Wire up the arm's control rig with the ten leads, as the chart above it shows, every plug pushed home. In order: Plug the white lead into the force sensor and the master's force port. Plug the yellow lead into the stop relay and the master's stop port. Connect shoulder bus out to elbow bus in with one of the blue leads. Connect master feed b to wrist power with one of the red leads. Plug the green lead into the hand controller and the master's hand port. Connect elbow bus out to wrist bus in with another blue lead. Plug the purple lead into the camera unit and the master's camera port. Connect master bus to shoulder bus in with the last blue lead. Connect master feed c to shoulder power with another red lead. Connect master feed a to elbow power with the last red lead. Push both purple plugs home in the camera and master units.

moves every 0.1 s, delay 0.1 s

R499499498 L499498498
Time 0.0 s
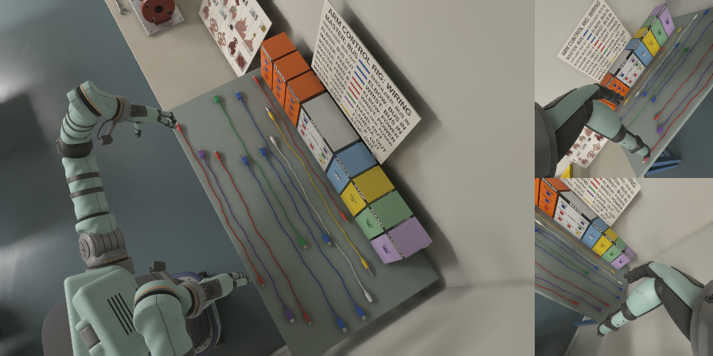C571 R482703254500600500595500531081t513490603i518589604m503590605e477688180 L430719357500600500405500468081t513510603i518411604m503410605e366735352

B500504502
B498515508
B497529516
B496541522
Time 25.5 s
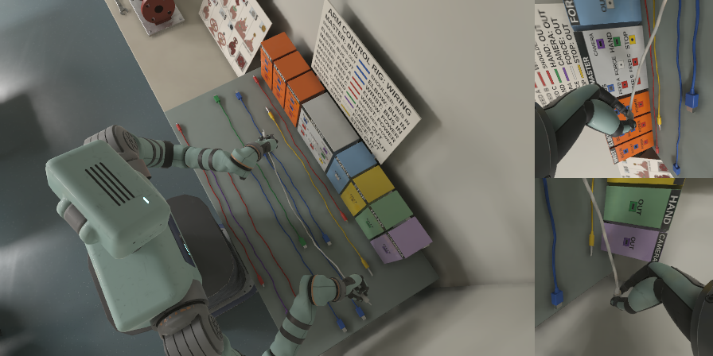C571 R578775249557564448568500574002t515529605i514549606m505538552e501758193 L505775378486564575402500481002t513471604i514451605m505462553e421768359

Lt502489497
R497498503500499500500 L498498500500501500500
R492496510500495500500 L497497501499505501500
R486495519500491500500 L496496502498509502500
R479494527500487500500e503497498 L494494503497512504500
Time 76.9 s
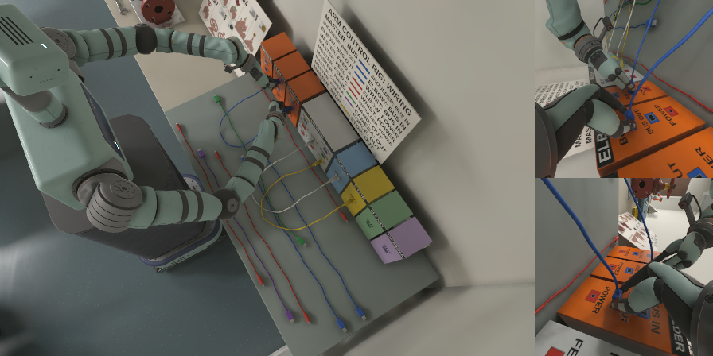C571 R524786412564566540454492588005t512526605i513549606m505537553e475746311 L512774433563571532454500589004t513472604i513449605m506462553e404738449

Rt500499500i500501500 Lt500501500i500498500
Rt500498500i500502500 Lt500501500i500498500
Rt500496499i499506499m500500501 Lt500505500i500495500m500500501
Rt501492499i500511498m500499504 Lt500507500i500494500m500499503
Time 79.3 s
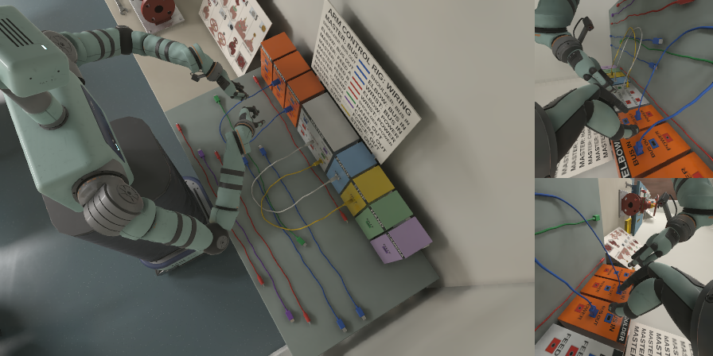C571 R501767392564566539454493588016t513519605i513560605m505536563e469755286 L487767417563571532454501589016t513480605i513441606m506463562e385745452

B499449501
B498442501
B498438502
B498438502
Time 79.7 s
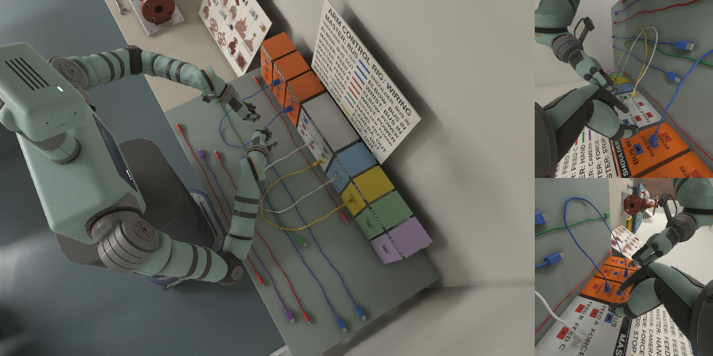C571 R512767370563566540453492588016t513519605i513560605m505536563e479754267 L498766395563571532454501589016t513480605i513441606m506463562e394745433

B499441501
L498499501 B499445501
B499452501
B499462501
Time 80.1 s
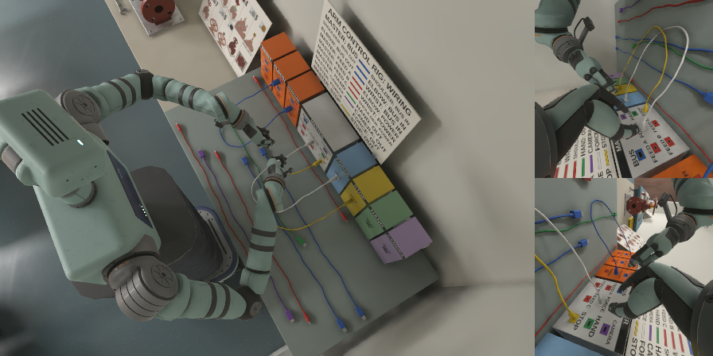C571 R524767348563566540453492588016t513519605i513560605m505536563e491755245 L510766373562571533453500588016t513480605i513441606m506463562e406745411

B499474500
B499487500
R496498504
hold
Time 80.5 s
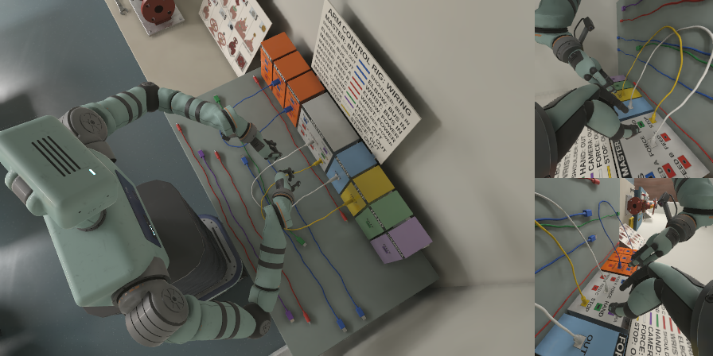C571 R529767339563566540453492588016t513519605i513560605m505536563e497755235 L514766364562571533453500588016t513480605i513441606m506463562e411745400

hold
hold
hold
hold
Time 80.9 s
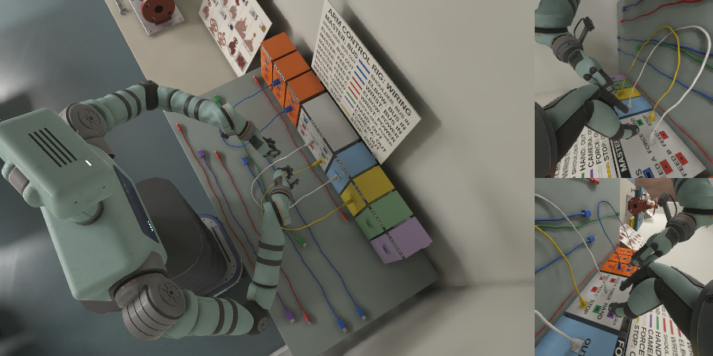C571 R528767341563566540453492588016t513519605i513560605m505536563e497755234 L514766365562571532453501588016t513480605i513441606m506463562e411745400

hold
hold
L498499502
R501498497500503503500 L496499509500497500500
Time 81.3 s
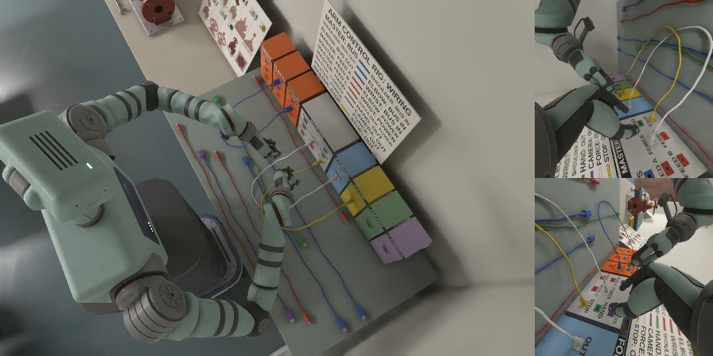C571 R528767340563566540453492588016t513519605i513560605m505536563e497755234 L514766365562571533453501588016t513480605i513441606m506463562e411745400

R504498494501506507500 L493500518501493500500
R506497491501508511500 L490502528501489500500
R508497489501510514500t500499500 L488502535501486499500
R509497489501511515500 L487502538501485499500
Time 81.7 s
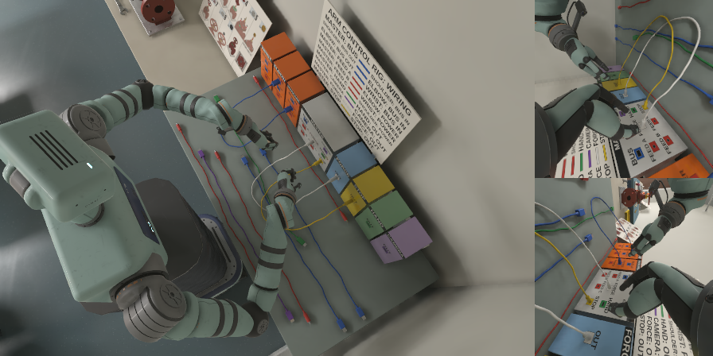C571 R530766337558574535463486592016t513519605i513560605m505536563e496755234 L510767375558571541442500582016t513480605i513441606m506463562e407746401

R509497490501512514500i500501500 L487502539501486499500
R509497489501512514500 L488503539502486500500
R509497489501511515500 L488502539502485500500t500501500i500499500e486506497
R509497488501511515500 L488502539501485499500
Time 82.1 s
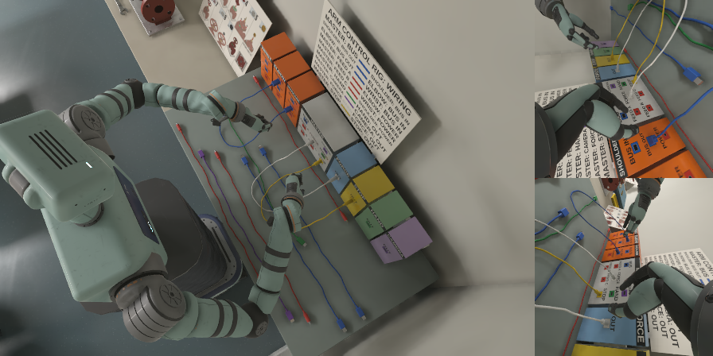C571 R534766332545585527484478596017t513519605i513560605m505536563e496755233 L505769393548570553426499568016t513480605i513441606m506463562e398747402

R509497488501512514500t500499500 L487503538501485500500
R509498488501512514500 L487503539502485500500
R510498488501511515500i500501500 L488502538502485499500
R510498489501511514500 L488503536502485500500
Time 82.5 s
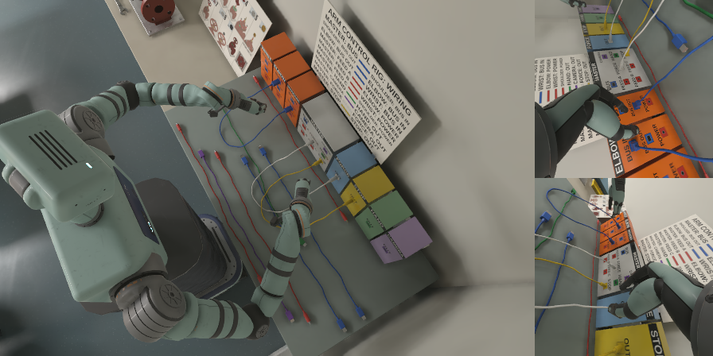C571 R538766327526594521509476597018t513518605i513561605m505536563e498754232 L498771413534568565412499547017t512481605i513440606m506463562e391749401

R509498488501512514500t500499500 L488504533501485500500
R510498487501512514500e501499500 L487505529501485499500
R511499487501512514500 L487506524502485499500
R514502486502513512500 L488507522502484500500
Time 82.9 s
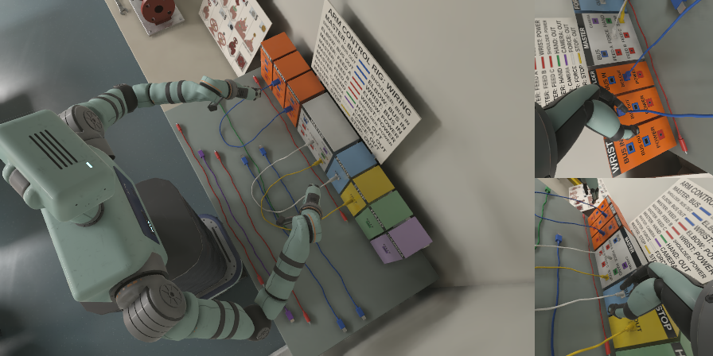C571 R543766321509598519532479593019t513517605i513562605m505536563e498753232 L492774427519567572403499526017t512481605i513440606m506463562e390751399

R517506485503515509500t500499500 L488508522502484500500
R520509483503516507500 L488508522502485500500
R522510482502517506500i500501500 L488507522501485500500
R523511482502518506500 L488507522501485500500
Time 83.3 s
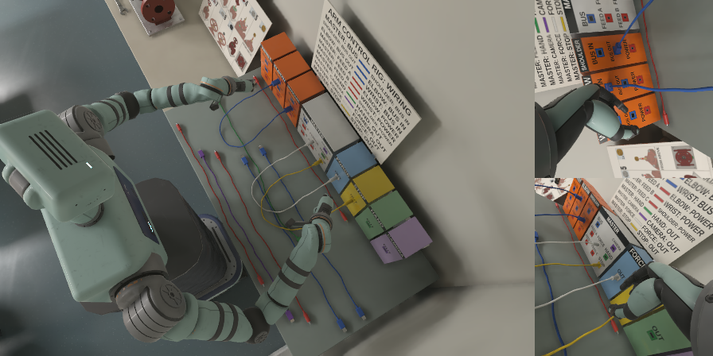C571 R550770316502598522552480583019t512517605i513562605m505536563e497753230 L487777436504566575400499506017t512481605i513440606m506463562e390754396

R523511482503518506500t500499500 L488508522502485499500
R522511483503517505500 L491509521502486499500
R522511483503517505500 L495510518501488500500
R521513485502516505500 L503512515501491500500
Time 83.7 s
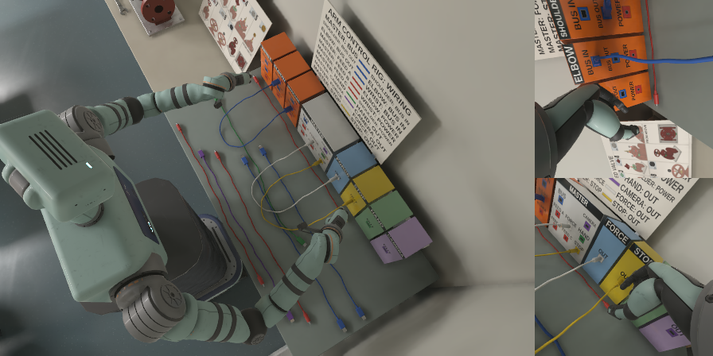C571 R562776307499596527576484563021t512516605i513562606m505536563e495755230 L482782447486565575402500482017t512481605i513440606m506463562e394757392

R519516490502514504500 L512514511501493500500
R516519498501509502500 L516516509501495500500
R512522506500505500500t500499500i499501500 L517516508500496500500
R509525512500502500500 L518516509500497500500
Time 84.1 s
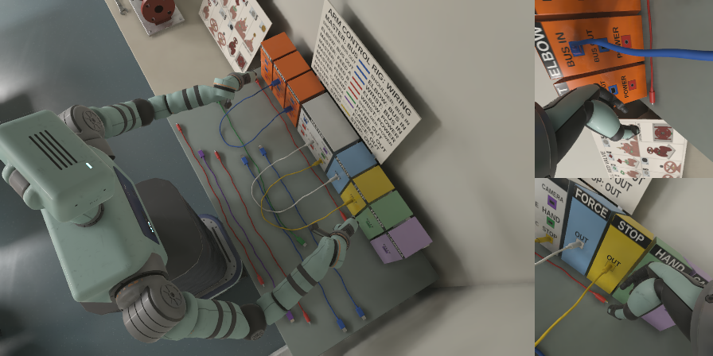C571 R569783306498596529585487551021t512516605i513563606m505536563e495756232 L486789452480564574403500474017t512481605i513440606m506463562e402757391

R508525514i500501500 L517515508500497500500
R506521512500500499500 L514512506500498499500
R504515509 L511509504500498499500
R501507505 L506504501
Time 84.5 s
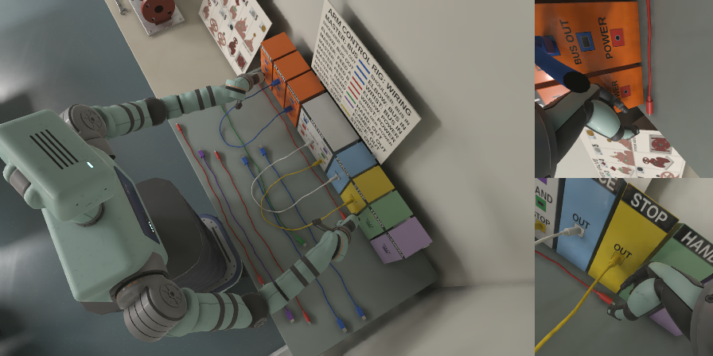C571 R573794311498596529586487550022t512515605i513563606m505536563e496755239 L493796456477564573405500469017t512481605i513440606m506463562e413754390

hold
hold
hold
R500507502 L500503499500501500500t500499500i500501500
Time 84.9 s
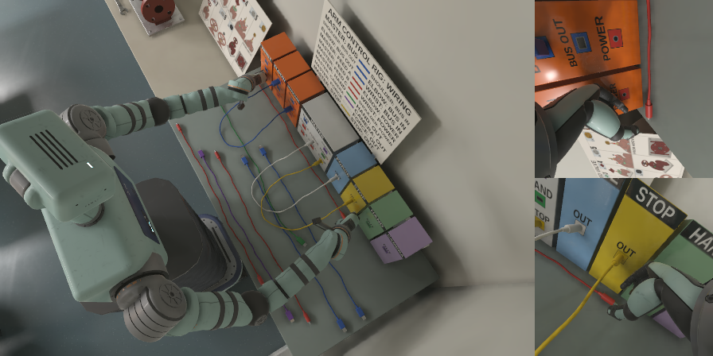C571 R573795312498596529585486550022t512515605i513564606m505536563e496755241 L494796456476564573405500469017t512481605i513440606m506463562e416753390

R502516505 L500508499500502500500i500502500
R502518507 L500510499500502500500t500495499i500506499
R501516506t501502500i500498500 L500511499500502500500t500497500i500503500
R500511503499500501500t501501500i500499500 L500509499500502500500t500496499i500504499
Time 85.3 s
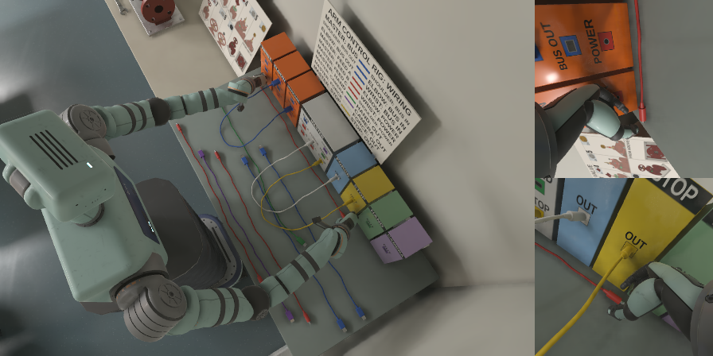C571 R574803315498596529585486550022t512515605i513563606m505536563e497755245 L495801456478564573404500472012t513478604i513444605m506463562e416753389

R498507501499500502500t500503500i500497500 L500508498t500500501i500499500
R498503500498500504500t500504499i500496499m500500499 L499507498
R499500499496500506500t500508499i500492499m500500498 L499506499t500501500
R499500499496500507500t501511498i501490498m500500497 L499505500
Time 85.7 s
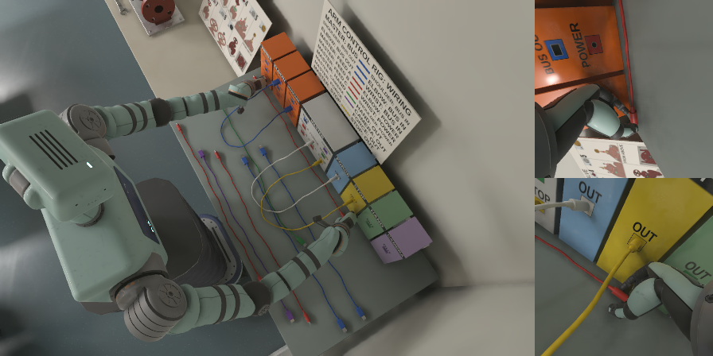C571 R573806315494596526586492551017t513518604i513560605m505536562e498754247 L495805455479564574404500472012t512478605i513444605m506463562e418752389

R498500500497500506500i501491498m500500497 L500504500
R498499499498500503500t500508498i501492498m500500497 L500501499
Rt499495502i499505502m500500502
Rt499493502i499507502m500500502
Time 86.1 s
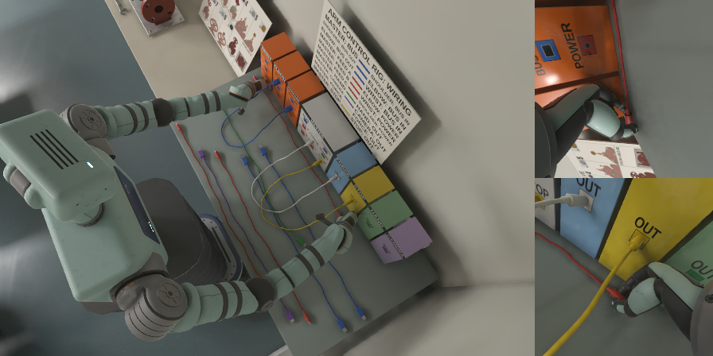C571 R573806315487597522586500551004t513527603i514551604m505536559e500751250 L495807456479564574404500472012t512478604i513443605m506463562e419752388

Rt499495501i499505501m500500504 Lt500498500i500502500
Rt500504499i500495499m500501501 Lt500495500i500504500
Rt501510498i501490498m500500498
Rt501511498i501489498 Li500505500
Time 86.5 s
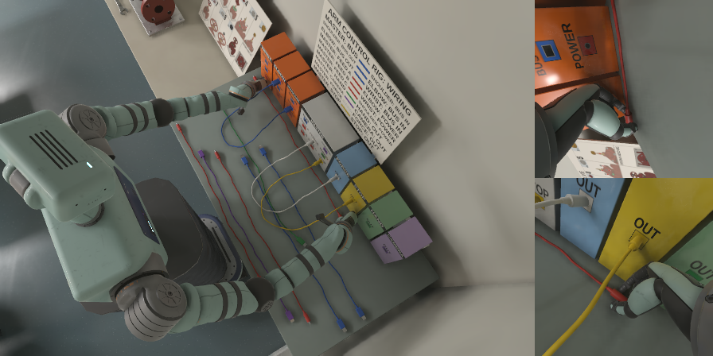C571 R573806315487597522586500551008t513525604i513554605m505536562e500751250 L495807456479564574404500472009t512476604i513445605m506463562e419752388

Rm500500497 Lt500496500i500505500
Rt500507498i501493498m500500497 Li500505500
Lt500496500i501505500
Rt500508498i501493498m500500497 Lt501499500i501504499
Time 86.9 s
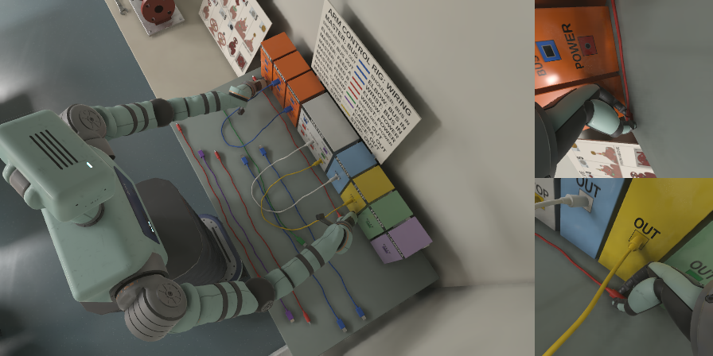C571 R573806315487597522586500551002t513529603i513550604m506536558e500751250 L495807455479564574404500472004t512472604i513449606m506463562e419752388

Lt501495498i501507497m500500499
Ri501492498m500500497 Lt501490497i502511496m500500497
Lt501489496
Lt501492497i501506498m500500497
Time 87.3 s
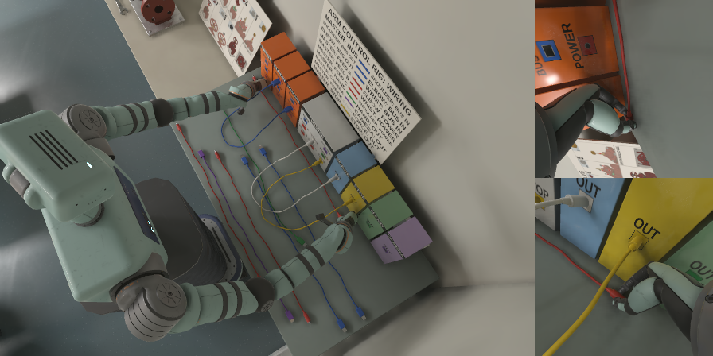C571 R573806315487597522586500551001t513529604i513550605m506536555e500751250 L495807456479564574404500472002t513472604i513451605m506463560e419752388

Rt501509498i502491497m500501499 Lt500495499i500503499m500500497
hold
Lt501495499m500500498
hold
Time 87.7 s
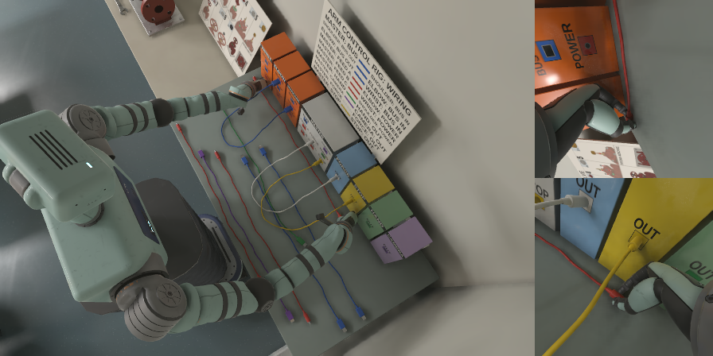C571 R573806315487597522586500551001t513529604i514550605m506537553e501751250 L495807456479564574404500472003t512472604i513450605m506463557e419752388

hold
R494499496 L494497496
R489498492 L489495492
R485497488 L484494488i501505499
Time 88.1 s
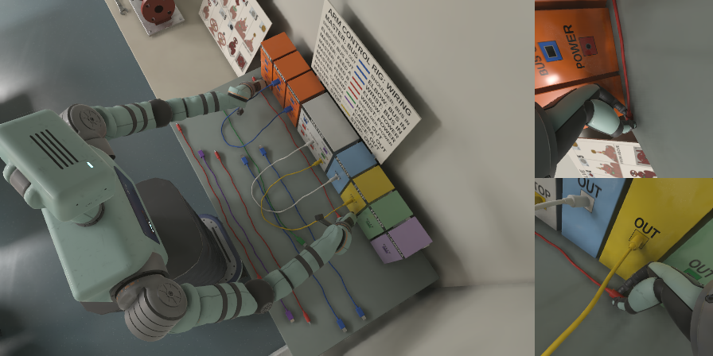C571 R571806313487597522586500551001t513529604i514550605m506537553e499753247 L493806454479564573404500473003t513472604i513450605m506463556e415754388

R482497486 L481492486t501494498i501506498m500500499
R480497485 L480492485t501493498i501507498m500500498
R480498484 L480493486t501492497i501508497
R481499485 L480493486t501490497i501509497m500500498
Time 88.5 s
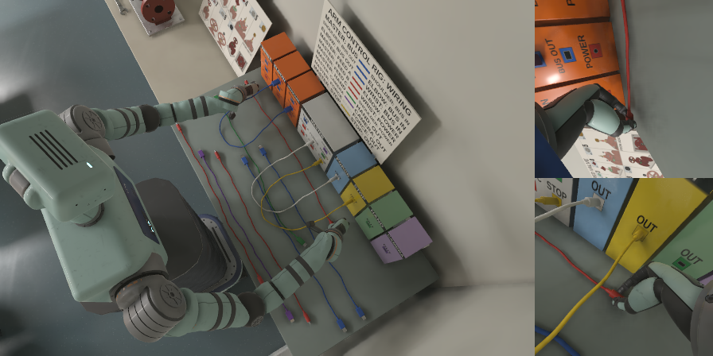C571 R563805307487597522586500551001t513530604i514550605m506537553e492759238 L485803448479565573404500473002t513472604i513451605m506463555e403760386

R483500487e485509488 L480494486i502510497m500499498e476507497
R486500490 L482494487t501490497
R490500493t501507498i501493498m500500499 L486495489
R495500496t500502499i500497499m500500499 L492497494
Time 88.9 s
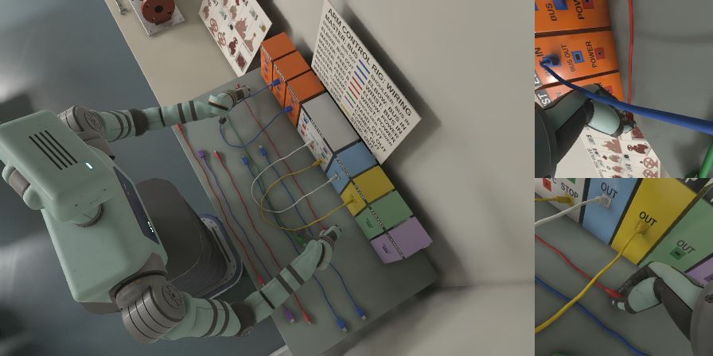C571 R557806302487597522586500551001t513529604i514550605m506537553e487762233 L478801442479564574404500473002t513472604i514451605m506462553e394763384

Rt500499500i500501500m500500501 Lt501491497i501508497
R499499499t500499500i500501500m500500501 Lt501495498i500505498
Rt500498500i500502500 Lt501496499i500504499m500501501
Rt500498500i500502500 Lm500501502
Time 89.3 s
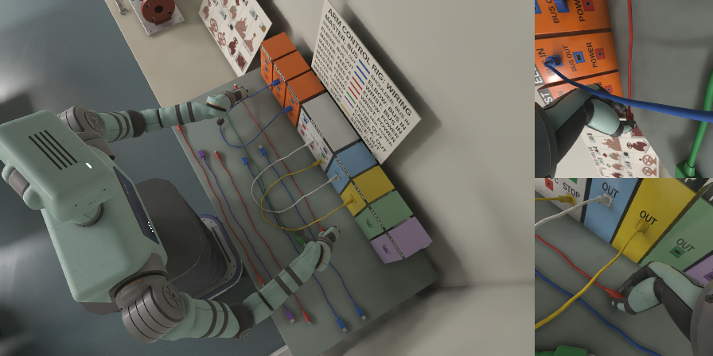C571 R557806302487597522586500551004t513528604i514552605m506537554e486762232 L477801442479564574404500472003t513472604i513451605m506462553e394763384

Rt500496500i500504500 Li500504499
Rt500496500m500500501 L499498499m500500502
Rt500496500i499502500m500499504
Ri499501500m500500505
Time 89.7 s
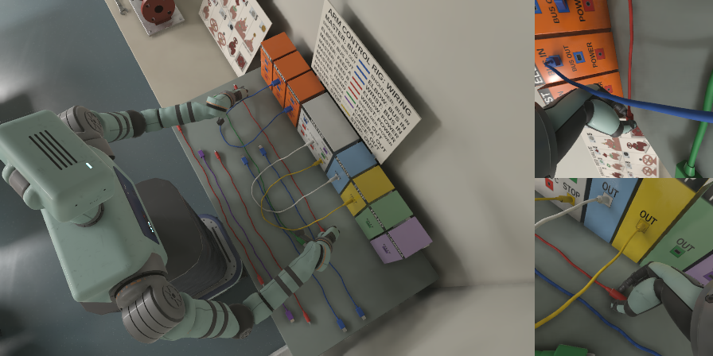C571 R557806302487597522586500551010t513524604i514555605m506537555e486762232 L477801442479564574404500472003t513472604i513450606m506463555e394763384

Ri499501500m500500505
Rm500500505
Rm500499503
Rm499500502
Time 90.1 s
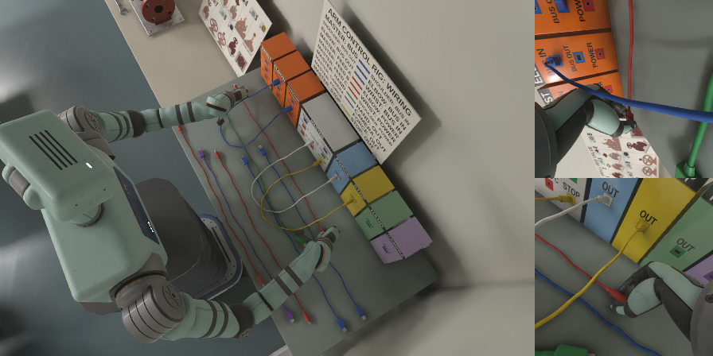C571 R557806302487597522586500551011t513522604i513556605m506537560e486762232 L477801442479564574404500472003t513472604i513450606m506463556e394763384

Rm499500501
R499498500499500500500t500499500i500501500
R499495500496500498500m500500501
R499491500492500495500t500497500i500503500
R498488502489500493500
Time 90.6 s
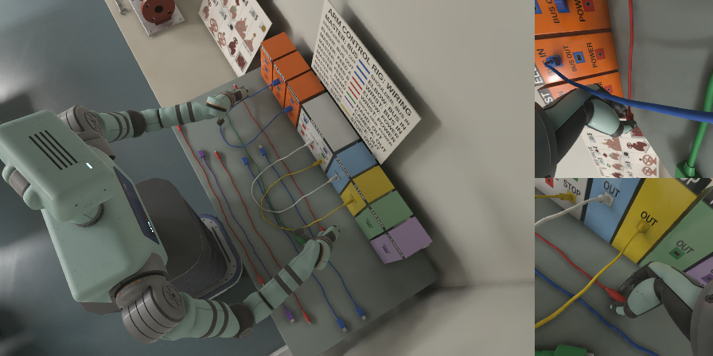C571 R557805302489598518586500551012t513522604i513557605m505536562e486762233 L477801442479564574404500472003t513472604i513450606m506463556e394763384

R498487503486500492500
R498488502484500491500
R498491502484500491500
R497494503484500491500
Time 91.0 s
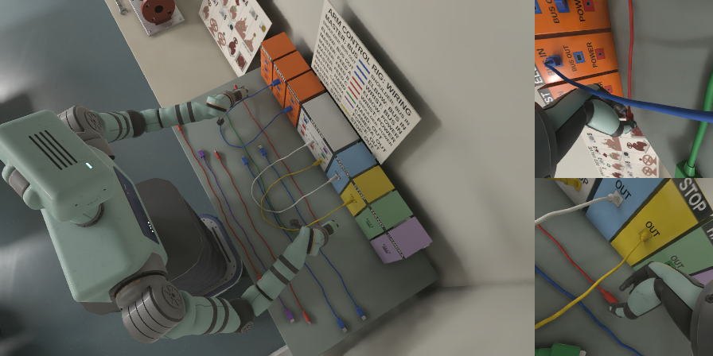C571 R557800302504600494586500551016t513519604i513559605m505536562e487762237 L477801442479564574404500472003t513472604i513450606m506463556e394763384

R497495503484500491500t500499500
R498495503484500491500
R497496503484500491500
R497497502484500491500
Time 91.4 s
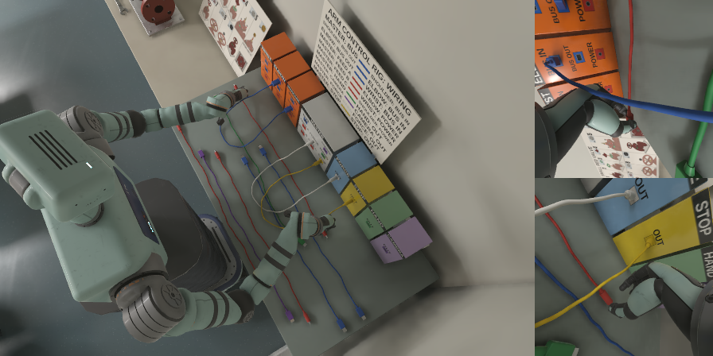C571 R556799303517594470586501551016t513519604i513559605m505536562e486762243 L477801442479564574404500472003t513472604i513450606m506463556e394763384

R497496503484500491500i499501500
R497496502484500490500
R497497502485500491500i500501500
R498497502485500491500
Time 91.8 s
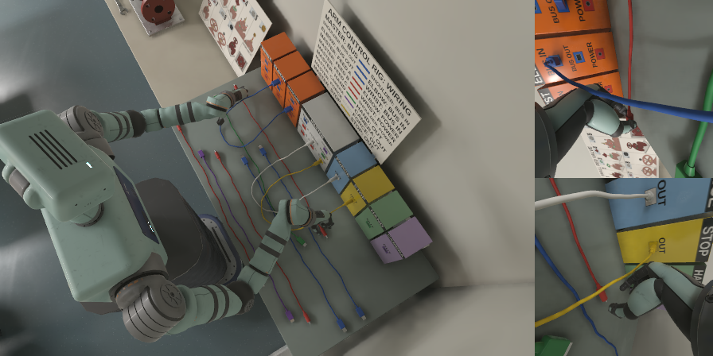C571 R556798303528583451586500551017t513519604i513560605m505536562e486762248 L477801442479564574404500472003t513472604i513450606m506463556e394763384

R498497502485500491500
R498497502487500493500
R498497501490500495500
R499498500495500497500
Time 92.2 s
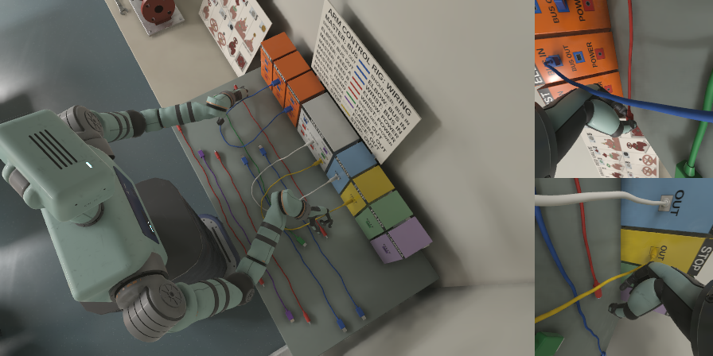C571 R555796304537567436586500550017t513519604i513560605m505536562e486762253 L477801442479564574404500472003t513472604i513450606m506463556e394763384

Lt500495499
hold
R499499499500500500500
R499500499t500501500i499499500
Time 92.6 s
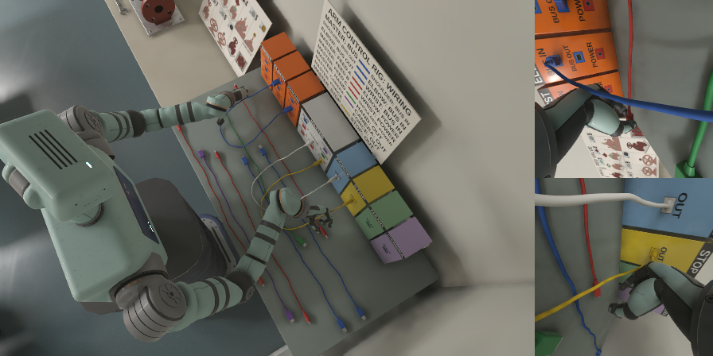C571 R555796304538564434586500550017t513519604i513560605m505536562e486761255 L477801442479564574404500472003t513472604i513450606m506463556e394763384

R500504499t500504500i500497500m500500499
R501510499t500502500i500499500m500501500
R501514499i500498500m500501500e504497501
R500514499t500505499i500494499m500500499
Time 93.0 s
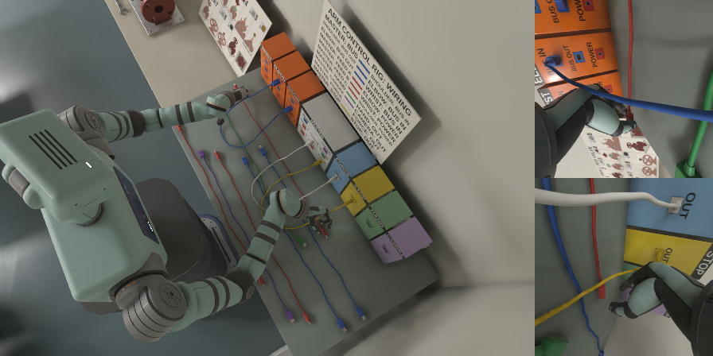C571 R556800304538564434586500550014t513521604i513559605m505537562e486761255 L477801442479564574404500472003t513472604i513450606m506463556e394763384

R500512499t501500500i500499500m500499500
R500511499t500504499i500496499
R500508499t500499501i500501501m500500501
R499505499t500502500i500497500
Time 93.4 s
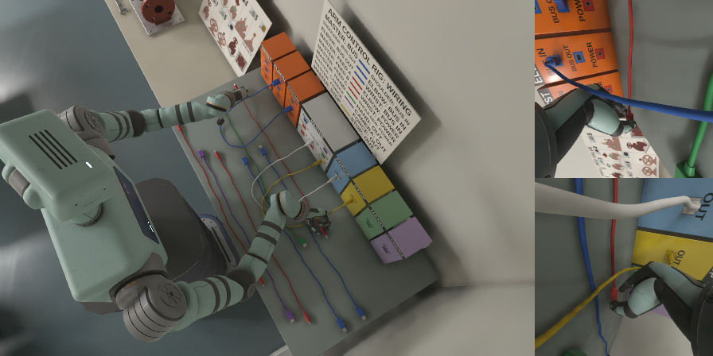C571 R556806304538564434586500550010t513523604i513556605m505536562e487761256 L477801442479564574404500472003t513472604i513450606m506463556e394763384

R499502499t500505499i501494499m500500498
Rt500499500i500501500m500501500
Rm500500501
Rt499500501i499501501
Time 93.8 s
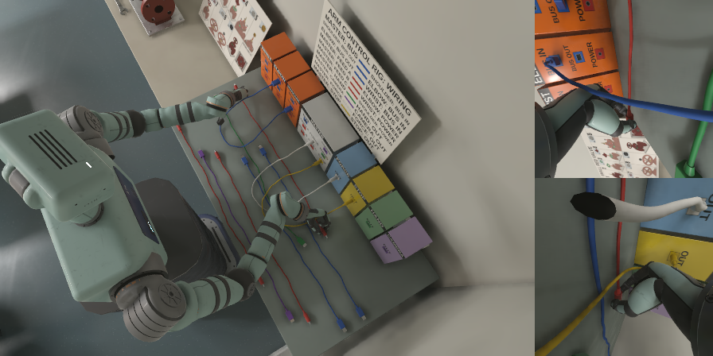C571 R556807304538564434586500550007t513525604i513554605m505537561e487761256 L477801442479564574404500472003t513472604i513450606m506463556e394763384

Rt500503500i500496500
Rt500504500i500495500
Rt500505500i500494500
Ri500495500
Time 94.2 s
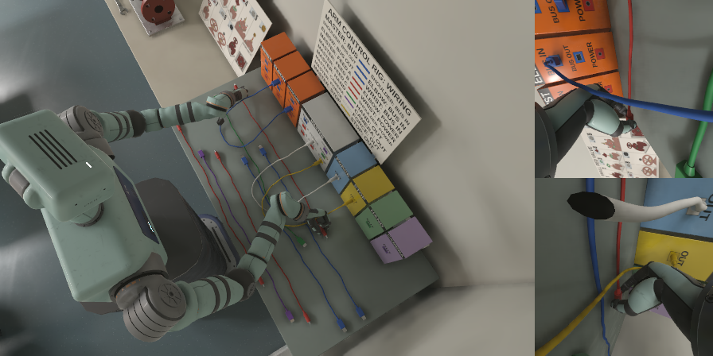C571 R556807304538564434586500550004t513527604i513551606m505536563e487761256 L477801442479564574404500472003t513472604i513450606m506463556e394763384

Rt500502500i501494500
Rt500504499i501494498m500500499
Rt501509498i502490497m500500498
Rt501512497i502488496m500500497
